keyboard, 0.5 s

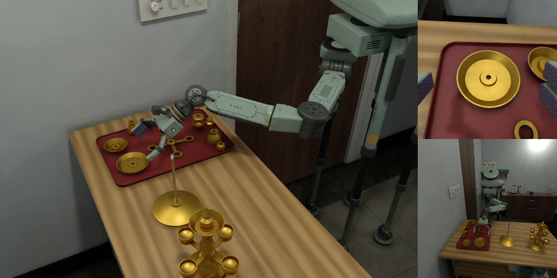R -233 838 1072, -75 59 -30, -42 -8 91, 120. Base. Camera 915, -1 60 80, 100 2 0

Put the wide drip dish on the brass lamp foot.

> a35 f41 s9 e1
